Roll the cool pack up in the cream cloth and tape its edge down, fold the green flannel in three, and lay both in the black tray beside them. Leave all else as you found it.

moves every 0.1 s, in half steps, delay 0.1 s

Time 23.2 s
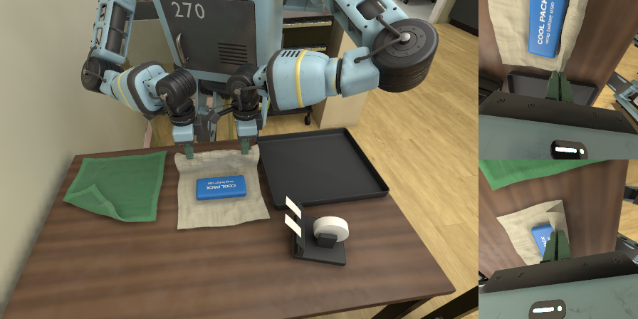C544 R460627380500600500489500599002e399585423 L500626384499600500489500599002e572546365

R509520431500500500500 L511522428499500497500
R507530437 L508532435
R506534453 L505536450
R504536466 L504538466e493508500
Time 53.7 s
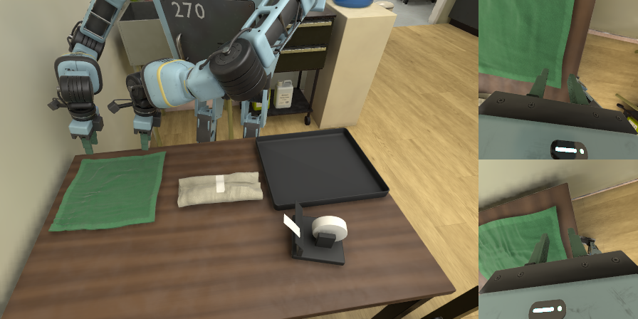C544 R373641406477597498491500600037e363584480 L418639410478597498490500600038e496561379

R496562492 L499560509
R498548496 L499548502e496520517
R501534498 L500534500e496510512
R501522498 L500520500
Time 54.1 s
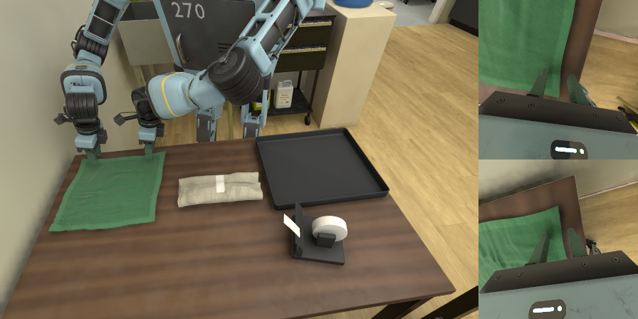C544 R373652405477597498490500599037e366587479 L418650411478597498489500599038e495566384

R501510496 L501510496
R501510496501500498492 L500506493500500500491
R501510491 L501502488
R500510493503500499490 L502502487500500500486
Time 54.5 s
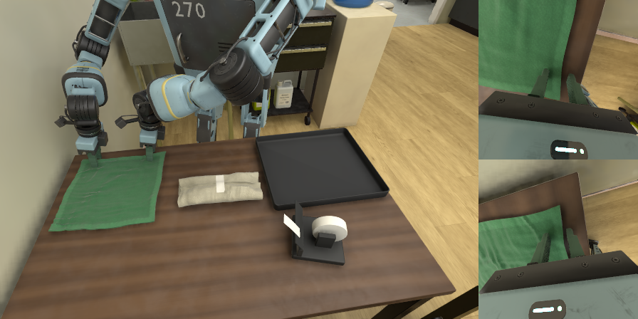C544 R373652403478597497490501599029e366587478 L418651410477597497489500599029e495566384

R500510493 L502502490
R501508496503500499492 L501502491500500500492
R500510493 L501502488
R500508493502500501495 L501502488501500498495
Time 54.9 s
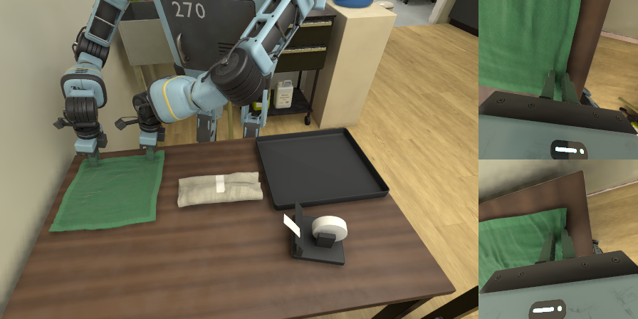C544 R373652401478598497489500599013e366587476 L418651409477597498489500599014e496566383

R501508491 L501502488
R500508493502500501495 L501502488500500500495
hold
hold
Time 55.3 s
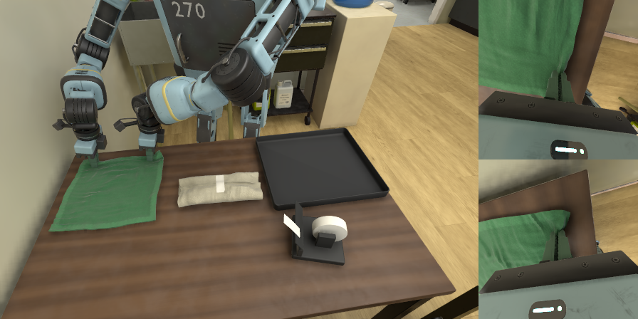C544 R373652400477597497489500599003e367588475 L418651407477597498490500599004e496566383

R500510500501500498500
hold
hold
R501488488 L503480485
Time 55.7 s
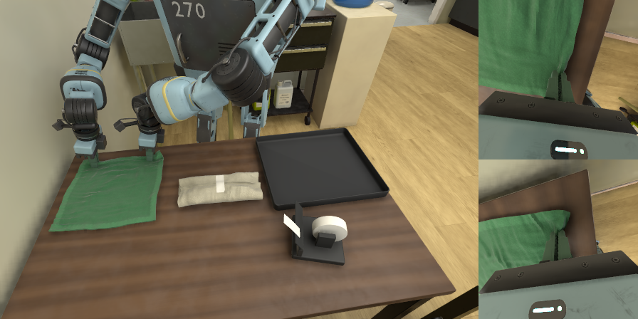C544 R373652400478597498489500599003e367588475 L418651407477597498490500599004e496566383

R502466477e503502482 L504460473
R502454465 L503454463
R506458460 L505460457
R506468449 L508472447500498500500
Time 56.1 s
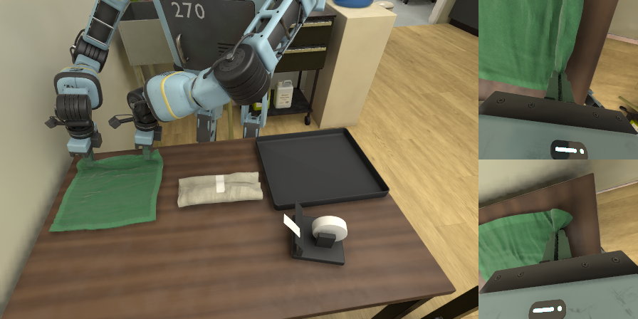C544 R374644393478598498489500599003e368588469 L419642400477597498490500599004e499561376

R508482440 L509484441e518478478
R507496437 L507498437e514484483
R508508435 L507510437
R508520442 L508522442
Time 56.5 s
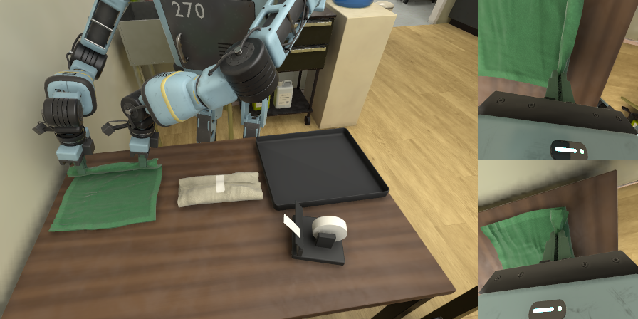C544 R375643379478598498490499599003e372589455 L421641386477597498489500599004e503558373

R505526450 L507526451
R505532462 L505532462
R503532471 L505534472
R501520484 L503522485
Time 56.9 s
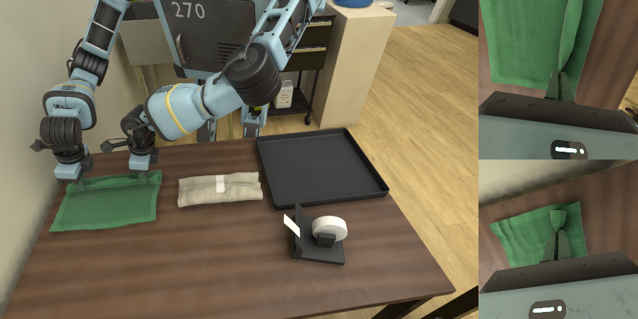C544 R376649370478598498490499599003e377589447 L422648377477597498489500599004e504561374

L502506494
hold
hold
hold
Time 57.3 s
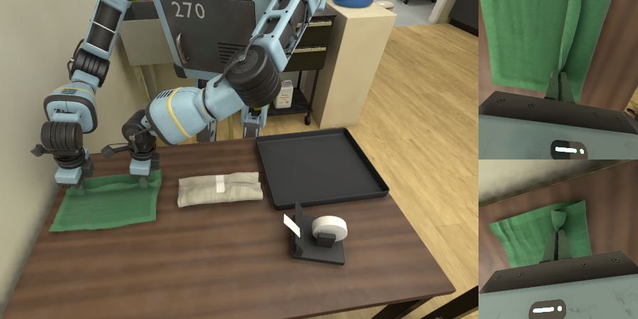C544 R376650370478597498490500599003e377589446 L422648376477597498489500599004e504561374

hold
R500502500500500500511 L500502500501500498511
R500502500500498500527 L500500500501500498528
L499500502500500500500
R501496498500500500500 L500498500
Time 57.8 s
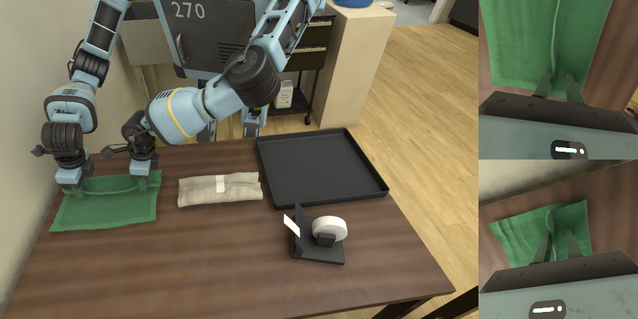C544 R376650370478597498489500599030e377589446 L422648376477597498489500599032e504561374

R502484494 L502484494
R502470487 L501466484
R503464475 L504462469
R505466462500500500504 L506468453500500500503
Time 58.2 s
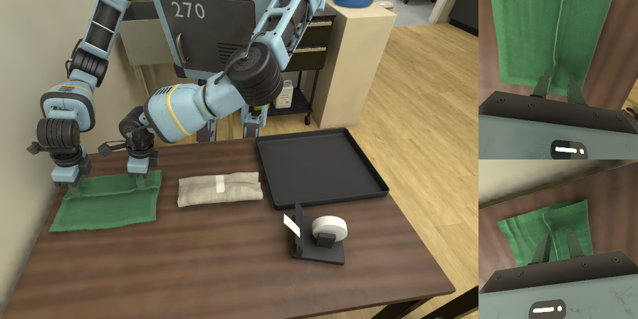C544 R377644367478597498489500599030e377587443 L422643373477597498489500599032e505558372

R509474434 L508476428e507480486
R514480410500500500504 L511484403500500500503e502482490
R515484398 L512486394
R513484404 L512486401
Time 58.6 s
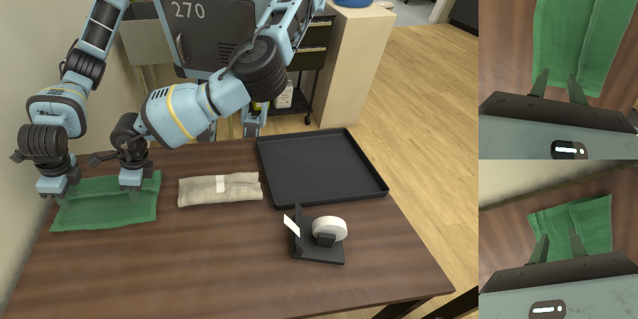C544 R379640349478598498489500599038e384581426 L424638353477597498489500599038e506555369

R510488444 L507492441
R503496482 L503498482
hold
R500500500
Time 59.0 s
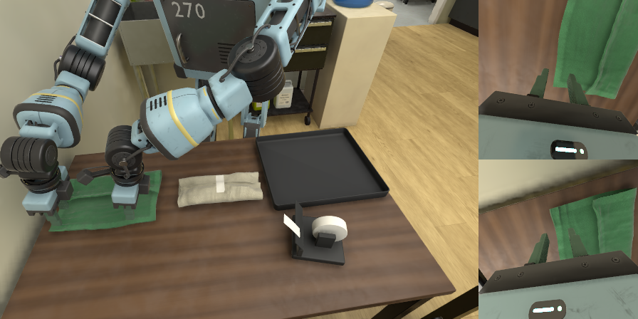C544 R380638341478597498489500599038e389576419 L425637346477597498489500599038e506555370

R501506498 L498506499
R498530496 L496530499
R495554494 L494554501501500498500
R496558495 L496560502
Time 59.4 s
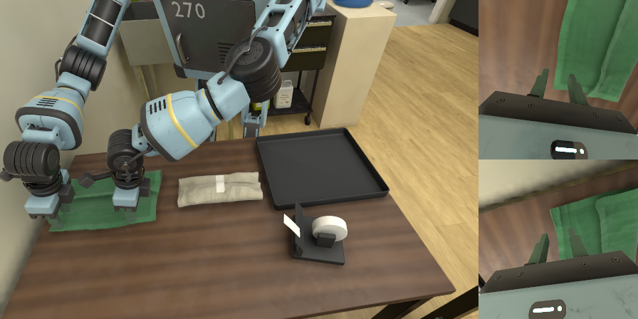C544 R379645341478598498489500599038e391576417 L424643346477597498489499599038e502559374

R499548497 L499550502
R500534500 L501534503
R501520503 L501520503
R499510504 L499510504
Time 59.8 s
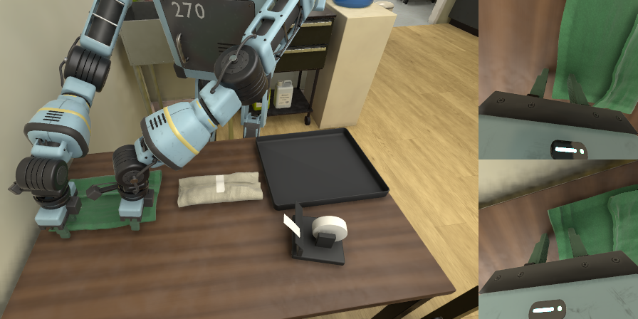C544 R379652340478597497489500599038e395575415 L424651346477597498489499599038e497563379

R499506509500500500491 L499508509500500500492
R498506510 L498508510
R498506510500500500485 L500506507498500499490
R497506508 L499506509
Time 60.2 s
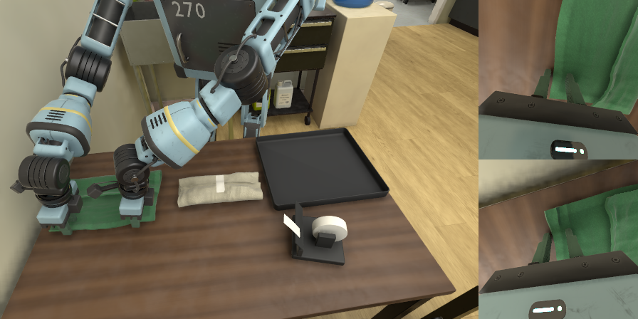C544 R379652342478597497489500599022e394577417 L423651348477597498489499599022e498563379

R497506508500502500492 L500508507500500500492
R498506510 L500506510
R498506510500500500494 L500506507498500499495
R496506512 L500506510
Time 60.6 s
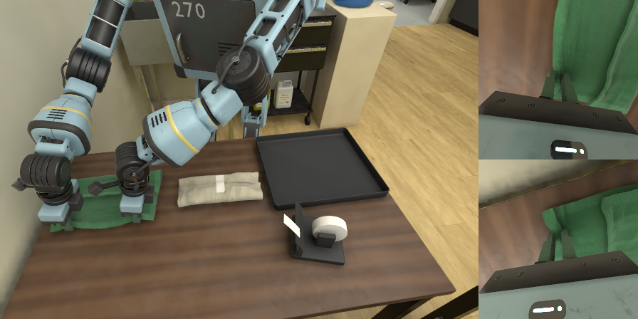C544 R379652344477597497489500599006e392578419 L423651349477597498489500599007e499563378

R498506510501500498495 L500506507500500500495
L501506506
hold
hold
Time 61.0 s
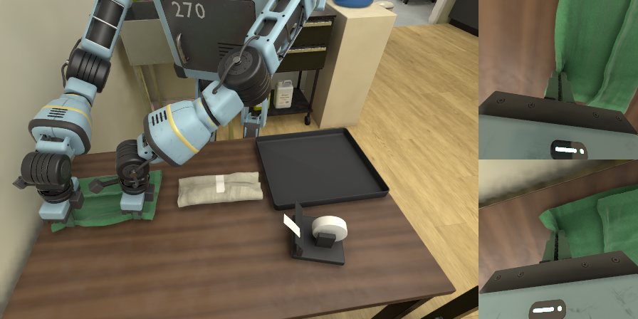C544 R379652345478598497489500599003e391579420 L423651350477597498489500599004e500563378

R497482515 L498482513e511482481
R495460528 L496458527
R492448536 L495446535
R494454544 L495450545
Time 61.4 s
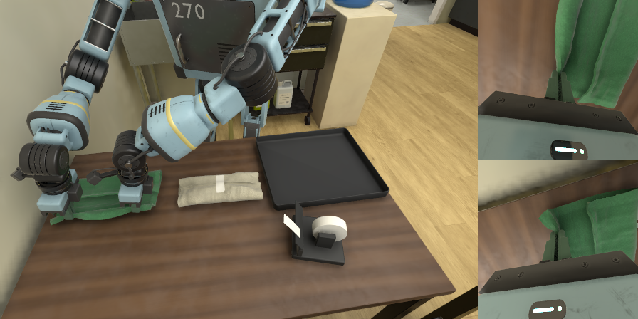C544 R378645349478597497489500599003e385582427 L423644355477597498489500599004e504558372

R493468559 L493464559
R491480566 L492478568
R491496569 L490494571
R491508569 L490506571e490502508
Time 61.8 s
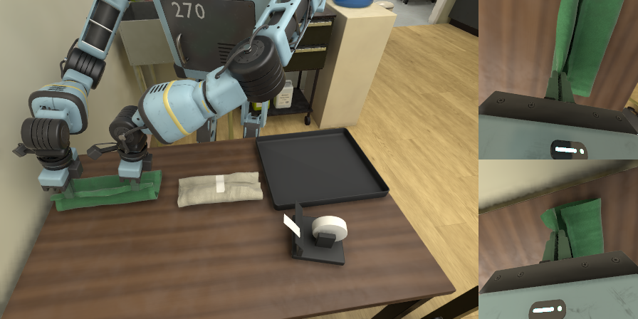C544 R377640363478598497489500599003e377586440 L421638369478597498489500599004e505556370

R493522566 L491520569e486508513
R492530560 L491528562e486516517
R493534549 L494534551e486522520
R496532534 L495534538e489522519
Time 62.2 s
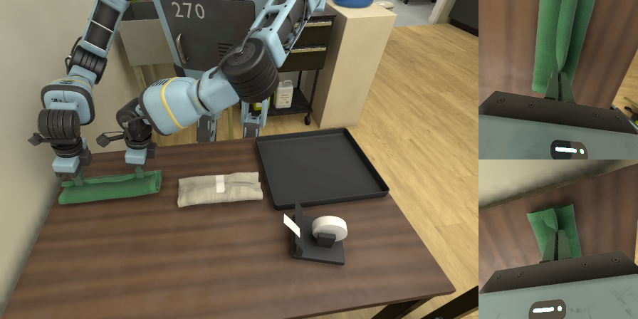C544 R375645376478598498489500599003e373589453 L420644383478597498489500599004e502559374

R498522520 L498522520e494514513
Le499504504
hold
hold
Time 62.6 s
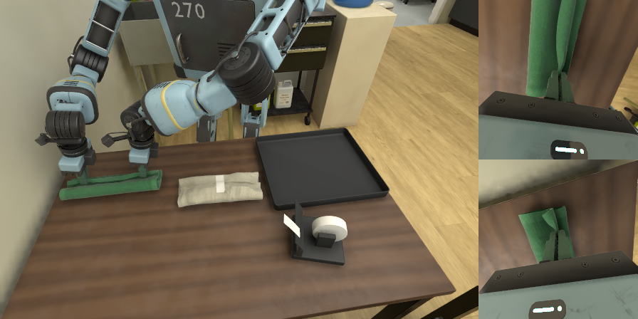C544 R375648379478598498489500599003e373589455 L420647385478597498489500599004e501560375

hold
hold
R500500500500500500510 L500500500500500500510
R500500500500500500522 L500500500500498500523
hold
